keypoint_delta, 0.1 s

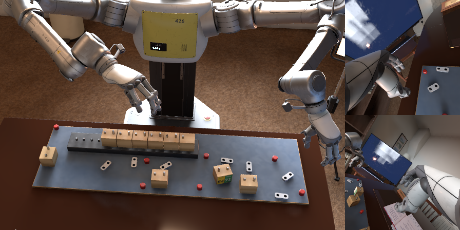R -66 786 777, 43 82 -38, 60 -57 -57, 60, tips 12 12 134, 26 88 136, 7 89 136, -11 44 71. L 455 979 770, 0 100 0, -58 0 81, 60, tips 12 -13 134, 25 -89 135, 7 -89 136, -11 -43 71. Base. Camera 1116, 0 72 69, 100 -1 0

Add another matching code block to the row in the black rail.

R573473485540475465512456477t500501500i500500500m500501500r500499499 L501500500496501504502501496t500500500i500500500m500500500r500500500 B500500500
